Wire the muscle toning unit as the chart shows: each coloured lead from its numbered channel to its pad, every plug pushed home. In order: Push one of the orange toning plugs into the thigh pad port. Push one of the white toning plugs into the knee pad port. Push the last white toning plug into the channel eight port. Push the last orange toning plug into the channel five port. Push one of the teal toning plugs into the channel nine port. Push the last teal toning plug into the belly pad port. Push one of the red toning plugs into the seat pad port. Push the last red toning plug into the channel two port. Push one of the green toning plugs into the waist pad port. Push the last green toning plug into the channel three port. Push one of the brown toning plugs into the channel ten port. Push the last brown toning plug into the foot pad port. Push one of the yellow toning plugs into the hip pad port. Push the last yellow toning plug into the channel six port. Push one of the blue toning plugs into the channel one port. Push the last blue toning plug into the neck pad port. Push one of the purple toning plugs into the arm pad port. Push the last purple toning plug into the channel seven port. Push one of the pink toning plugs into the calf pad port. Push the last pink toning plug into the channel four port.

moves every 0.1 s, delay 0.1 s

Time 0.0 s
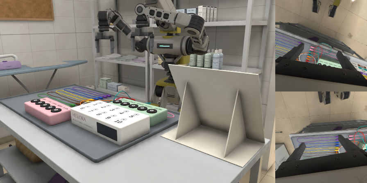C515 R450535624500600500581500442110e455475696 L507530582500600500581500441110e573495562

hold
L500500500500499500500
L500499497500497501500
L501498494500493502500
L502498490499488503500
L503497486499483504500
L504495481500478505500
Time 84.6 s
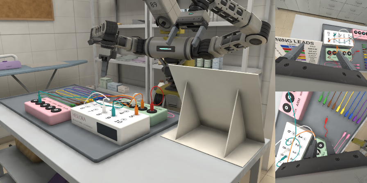C515 R458552525484599501512500599026e444508592 L538513465452579461437500578110e625505503

R467522523495524483500
R473532518494523484500
R483531511494518488500
R492523506495512492500
R498512502497506496500
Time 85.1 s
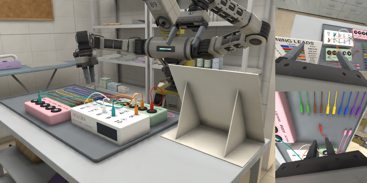C515 R442564536513599493551500586026e433519611 L538513466452579461437500578110e625505503

hold
hold
hold
R500497500500492500500
R500494500500484501500
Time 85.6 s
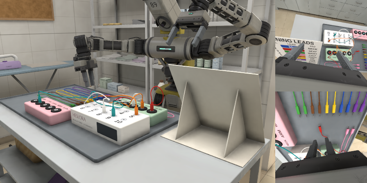C515 R441567536516598490554500584026e432521614 L538513465452579461437500578110e625505503

R500492499501477501500
R500490499501473501500
R500489499500470501500
R500488500500470501500
R501488500500470502500
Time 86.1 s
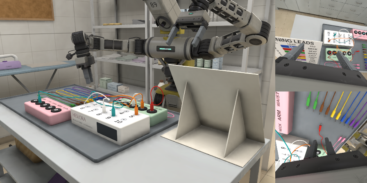C515 R441562536518598498511500599026e434519609 L538513465452579461437500578110e625505503

R500489500500470502500
R500489500500470501500
R500489500500469501500
R501490499499469501500
R501491499499470501500e505488494
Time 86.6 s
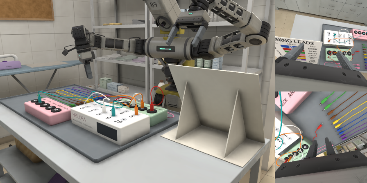C515 R441556536514599507456500590026e436516603 L538513465452579461437500578110e625505503

R501493499499470501500e505485495
R501495499499470501500
R501498499499470501500
R500501500499470501500e502493498
R500504500499469501500
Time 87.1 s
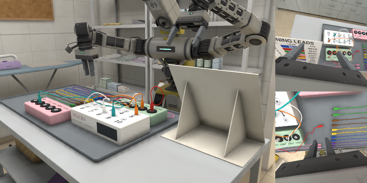C515 R442553535508599511418500558026e438512600 L538513465452579461437500578110e625505503

R501505499499469500500
R501508499499470500500
R501510500499470500500
R500511500499470500500
R500511500499470500500
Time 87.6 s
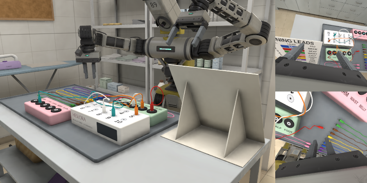C515 R442557535501599511400500505026e438512600 L538513465452579461437500578110e625505503

R500511500498470500500
R501511500498470499500e497502506
R500510499499470499500
R500510499499470500500
R500510500499470500500
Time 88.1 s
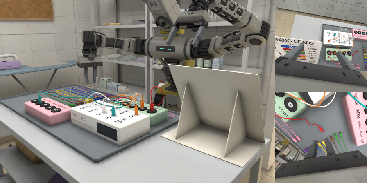C515 R442563535496600507415500447026e437514602 L538513465452579461437500578110e625505503

R500510501499471499500
R500508500500476499500
R500506500500484499500
R501503500500492500500
R500502500
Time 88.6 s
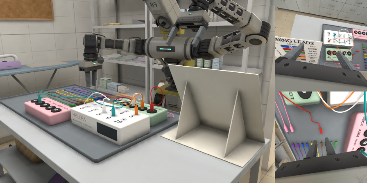C515 R442567535494600504444500417026e436517604 L538513465452579461437500578110e625505503

hold
hold
hold
R500513500504500506500
R500527499508500512500
R501534499511499515500
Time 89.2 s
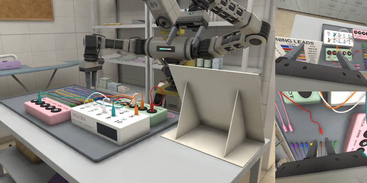C515 R442568535493600504444500417026e436517603 L538513465452579461437500578110e625505503

R501532499511499516500
R501532500511500516500
R500531499510500515500
R500527500506500510500
R500521500
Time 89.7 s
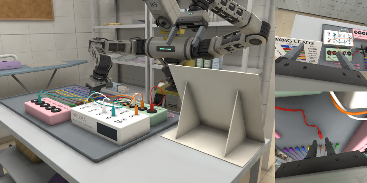C515 R443587535464590524445501416026e443523589 L538513465452579461437500578110e625505503

R500513500
R500507500500500499473
hold
R500501500
hold
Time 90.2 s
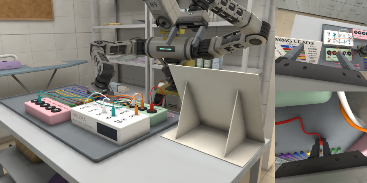C515 R443593535461588526445500416011e445526587 L538513465452579461437500578110e625505503

R500500500
R500493500499500498500
R501484498497502496500
R503469494492506490500
R505457489487510484500
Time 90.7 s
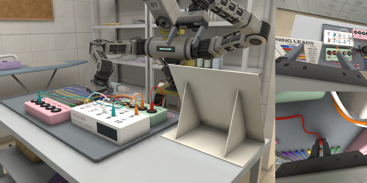C515 R443589534466591524443500418011e444525589 L538513465452579461437500578110e625505503

R507448485484511480500
R508447483482512480500
R511453479481512481500
R513460474481512482500
R515469468480511483500
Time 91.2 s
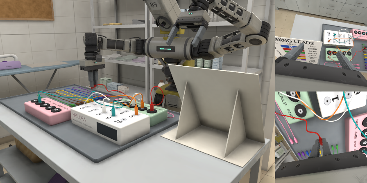C515 R448563525502600497427500431011e439517597 L538513466452579461437500578110e625505503

R517475464479512484500
R519482461478512484500e498505502
R520487459478512485500e498510502
R521494457477512487500e498517500
R522500456476512488500e498522501
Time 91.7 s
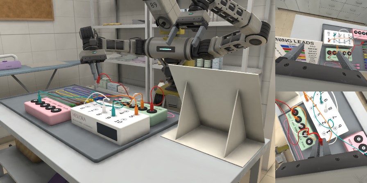C515 R458552505525587458414500449011e438520598 L538513465452579461437500578110e625505503

R521507457475512489500e499525501 Le500500500
R519513461475511490500
R513523474476511491500
R507529488479510493500
R503528498486506496500
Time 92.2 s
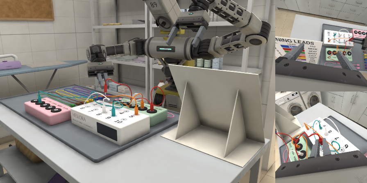C515 R467559487526555421405500469011e437533599 L538513465452579461437500578110e625505503

R502522501493502498500
R501512500
R501505500
hold
hold
R503499504
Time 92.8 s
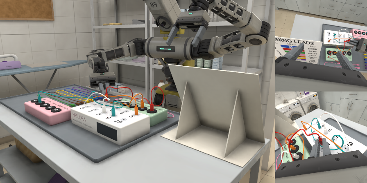C515 R467566487525547415404500472011e437541604 L538513465452579461437500578110e625505503

R505498507499500500500
R503501505
R501505502
R500508500
R499509499
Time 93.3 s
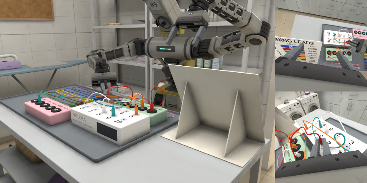C515 R469566489525546415404500472011e436542605 L538513466452579461437500578110e625505503

R498506496
R497502493
R497500491
R496500490
R496500490
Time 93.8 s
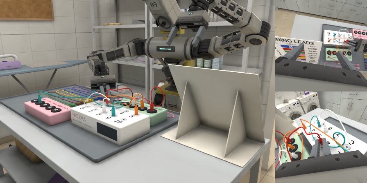C515 R468569486525546415404500472011e437543603 L538513465452579461437500578110e625505503

R496500491
R498500494
R499500498
R502500505
R504499511
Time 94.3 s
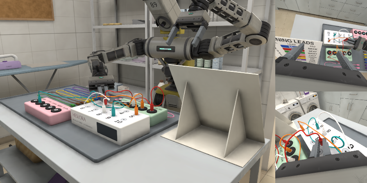C515 R466569483525546415404500472011e439543600 L538513465452579461437500578110e625505503

R505499514
R505500514
R503500509
R502500503
hold
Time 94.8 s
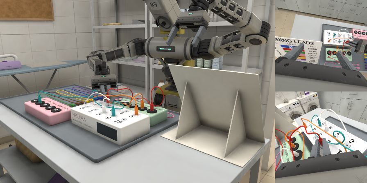C515 R468569488525546415404500472011e436543605 L538513465452579461437500578110e625505503

hold
hold
R499500500498500499500
R499500500496500499500
R499503501496500499500e499502504
R500507500
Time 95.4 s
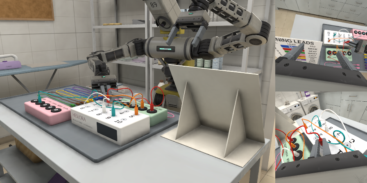C515 R468569489525543413404500472011e436544606 L538513465452579461437500578110e625505503

R500511500500500500500
R500516500502500500500
R499519500503500500500
R499519501505500501500
R498521502
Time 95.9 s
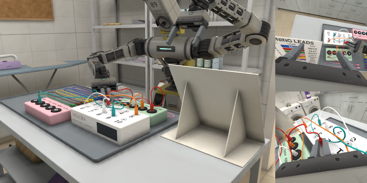C515 R468571489526541412404500472011e436545607 L538513466452579461437500578110e625505503

R498517503
R499510502503500500500
R500502500502500501500
R500499500501500501500
R500497500
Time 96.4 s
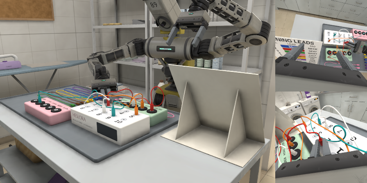C515 R468572489526541413404500471011e437546607 L538514465452579461437500578110e625505503

R500496500
hold
hold
R499505501501500500500
R499513501502500500500
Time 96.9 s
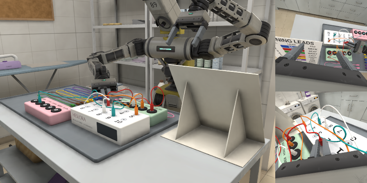C515 R468572489526543413404500471011e437545606 L538513465452579461437500578110e625505503

R498516502503501500500
R498517503
R499510502503500500500
R500503500501500501510
R500502500501500501500
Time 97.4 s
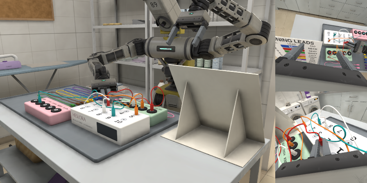C515 R468572489526541413404500472012e437546607 L538513466452579461437500578110e625505503

R501499500
R501499500
R500499501
R498495508
R496489516501501500500
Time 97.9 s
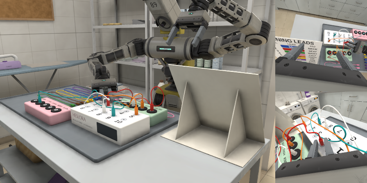C515 R468572489526542413404500472021e437546607 L538513465452579461437500578110e625505503

R493482519507505501500e492484513
R492477516514509503500e494475502
R491473511519515503500e498469489
R490471509521519502500
R487475510522522501500
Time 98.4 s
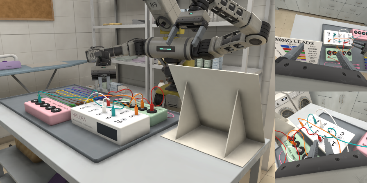C515 R464563497513557419401500484021e434537609 L538513465452579461437500578110e625505503

R484481512521523500500
R482486513520524498500
R480489515519525496500
R478492516517526495500
R477494518515526494500
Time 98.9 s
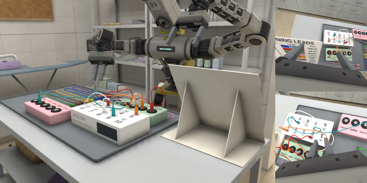C515 R456552503485583446404501527021e438522598 L538513465452579461437500578110e625505503

R475497519513527493500
R474499519511527493500
R473500519510528492500
R473501520509528491500
R473500520507529491500
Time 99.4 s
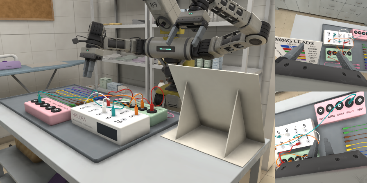C515 R441551513478595480432500574021e441516594 L538513465452579461437500578110e625505503

R474500520505529492500
R474500520504529492500
R473501520503529492500
R474503519502530492500
R476506518501530493500
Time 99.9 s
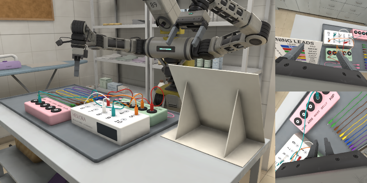C515 R427551524488599497480500598021e441516594 L538513465452579461437500578110e625505503

R477508517500530493500
R477509516499530494500
R479513515499530494500
R482519513498529495500
R484523512498530495500
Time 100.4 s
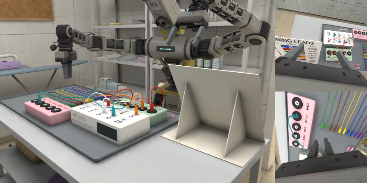C515 R415556532500600500535500594021e438518598 L538513465452579461437500578110e625505503

R487524510498529496500
R492521506498523497500
R497516503498516498500
R499508501499509499500
hold
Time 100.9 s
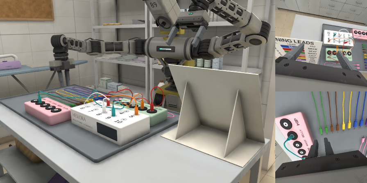C515 R410567536505600495570500571021e435525603 L538513465452579461437500578110e625505503

hold
hold
R500514500494500495496
R500527500489500490500
R499534502487500487500
R500533501486500487500
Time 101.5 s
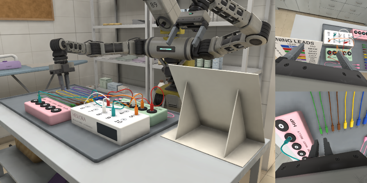C515 R410573536512598488571500571017e434529607 L538513465452579461437500578110e625505503

R500533500486500487500
R499532500487500488500
R500528500492500492500
R500521500
R501512499499500500500
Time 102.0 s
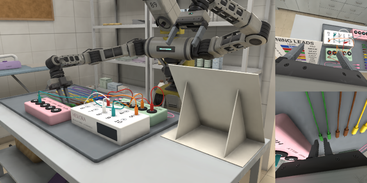C515 R410589536533589467571500571017e433541613 L538513465452579461437500578110e625505503

R500507500
R500503501
R500501500500500500483
hold
hold
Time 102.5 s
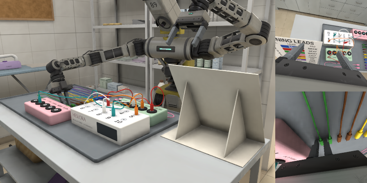C515 R410593536533588467571500571016e434542613 L538513465452579461437500578110e625505503

hold
R500499500
R500493500502499502500
R499484499504497504500
R498472496509492510500
R496464494514487516500
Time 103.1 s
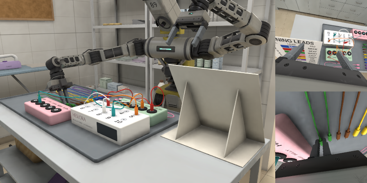C515 R410589536530591471569500573011e433540612 L538513465452579461437500578110e625505503

R495457491516485520500
R494455490516485521500
R492456489515484522500
R491459487514484523500
R489465483512484524500
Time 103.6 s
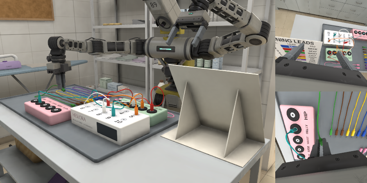C515 R406566531497600501545500589011e439524595 L538513465452579461437500578110e625505503

R487471480510484525500
R485479478508485525500
R483486476507485526500
R482494474506484526500
R482501473504484526500
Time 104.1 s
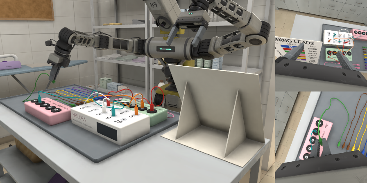C515 R399554519451587509518500598011e450515582 L538513465452579461437500578110e625505503

R483512475502484526500
R485520478501484526500
R490527486499485525500
R496530494498486522500
R500527499499491514500
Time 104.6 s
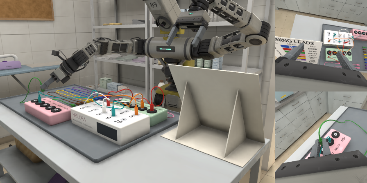C515 R392562509417555492490500600011e448522583 L538513465452579461437500578110e625505503

R501520500499496506500
R500511499
R499504500500500500500
hold
hold
R503502502500500501500
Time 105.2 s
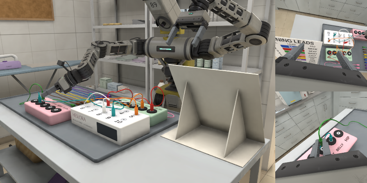C515 R392570508413547486484500599011e446526586 L538513465452579461437500578110e625505503

R505504503500500502500e499499502
R503506502e500500501
R501506500e502500497
R500505497e503503495
R500503494e504503494
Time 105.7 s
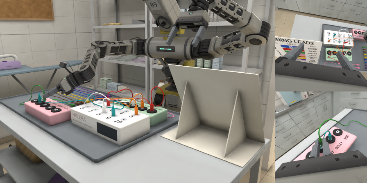C515 R393572509412545486484500599011e446526586 L538513465452579461437500578110e625505503

hold
hold
R500503500
R499507500
R500511499
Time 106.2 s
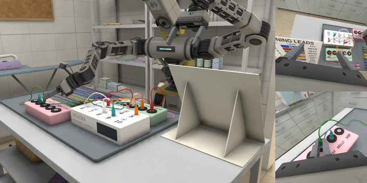C515 R394573508412545486484500599011e447527584 L538513465452579461437500578110e625505503

R499515500
R499517500501500498500
R500517500
R501518500501499496500
R501517500
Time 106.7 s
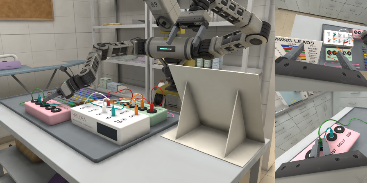C515 R394576507411544486485500599011e448529583 L539513466452579461437500578110e625505503

R500511500501500497500
R499504500501500499500
R499501500
R499499500
hold
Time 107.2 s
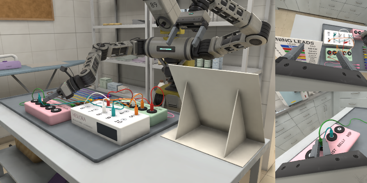C515 R394575507411544486484500599011e448529584 L538513465452579461437500578110e625505503

hold
hold
hold
R500499500500500501500
R501500500
R501504500
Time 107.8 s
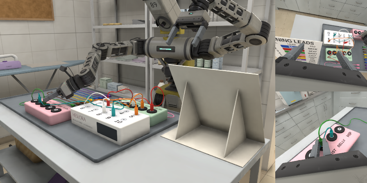C515 R394575507411544486484500599011e447529584 L538513465452579461437500578110e625505503

R501509500
R502513500501500498500
R503517499
R502517500502499496500
R501519501
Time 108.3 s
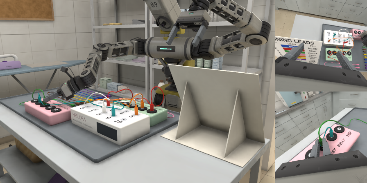C515 R394576507410542486485500599011e448530583 L539513466452579461437500578110e625505503

R502520501
R503521501
R502521500502500494500
R501520499
R501511499502499496500
